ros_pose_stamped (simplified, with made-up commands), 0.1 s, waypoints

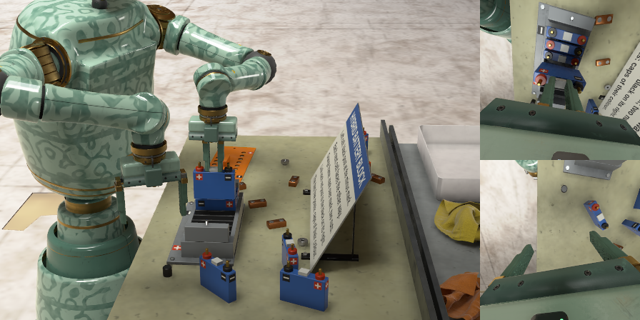R 461 -334 208, -1 1 -100, 72 70 0, 110. L 409 -5 176, -1 -1 -100, 92 39 -1, 20. Base. Camera 1271 -1441 875, -45 81 -38, 88 48 -2
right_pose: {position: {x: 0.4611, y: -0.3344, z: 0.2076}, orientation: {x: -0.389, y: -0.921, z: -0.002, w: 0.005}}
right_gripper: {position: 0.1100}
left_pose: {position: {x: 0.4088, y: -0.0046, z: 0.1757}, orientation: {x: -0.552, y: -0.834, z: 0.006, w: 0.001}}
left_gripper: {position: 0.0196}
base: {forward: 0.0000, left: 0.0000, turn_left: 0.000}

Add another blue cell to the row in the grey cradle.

right_pose: {position: {x: 0.4611, y: -0.3343, z: 0.2079}, orientation: {x: -0.389, y: -0.921, z: -0.002, w: 0.005}}
left_pose: {position: {x: 0.4083, y: -0.0051, z: 0.1373}, orientation: {x: -0.546, y: -0.837, z: 0.003, w: -0.001}}
left_gripper: {position: 0.0000}
base: {forward: -0.0001, left: 0.0004, turn_left: 0.000}
